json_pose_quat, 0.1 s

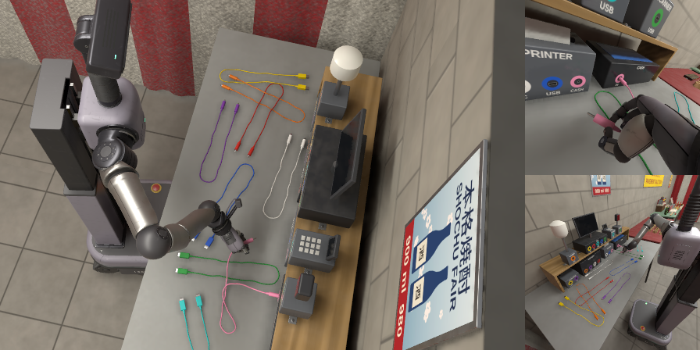R 458 -298 57, 44 18 -88, 36 -93 -1, 2, tips 15 28 90, 15 47 92, 6 38 52, -8 36 46. Base. Camera 385 -857 1816, 7 42 -91, 100 0 7
{"arm": {"position": [0.458, -0.298, 0.057], "rotation": [0.048, -0.954, -0.178, -0.237], "gripper": 0.002, "thumb": [0.015, 0.028, 0.090], "index": [0.015, 0.047, 0.092], "middle": [0.006, 0.038, 0.052], "ring": [-0.008, 0.036, 0.046]}, "base": [0.000, 0.000, 0.000]}

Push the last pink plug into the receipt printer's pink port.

{"arm": {"position": [0.466, -0.300, 0.059], "rotation": [-0.013, -0.969, 0.057, -0.239], "gripper": 0.000, "thumb": [0.017, 0.041, 0.084], "index": [0.018, 0.035, 0.085]}, "base": [0.000, 0.000, 0.001]}
